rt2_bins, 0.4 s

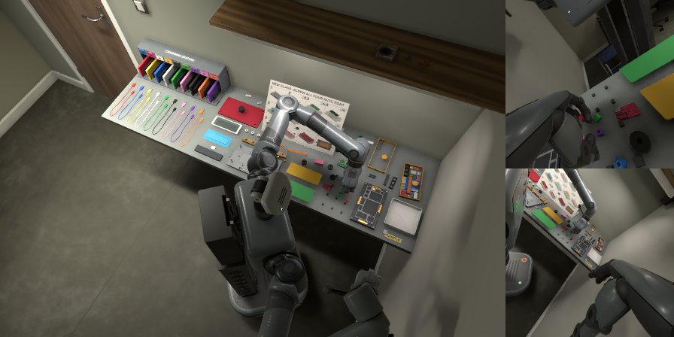R 275 -317 1179, -4 -24 -97, 66 73 -21, 96, tips 17 -13 122, 29 106 123, 6 107 125, -18 107 121. L 449 174 833, 1 1 -100, 47 88 1, 8, tips 17 -29 108, 25 -63 109, 6 -44 75, -13 -40 67. Base. Camera 14 -427 2304, 2 48 -88, 98 -20 -8

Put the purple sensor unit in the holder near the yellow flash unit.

0 128 128 128 128 128 128 0 128 128 128 128 128 128 128 128 128 128 128 128 125 128 120 127 128 128 234 128 128 128 128 128 128 128 128 128 128 128 128 128 128 128
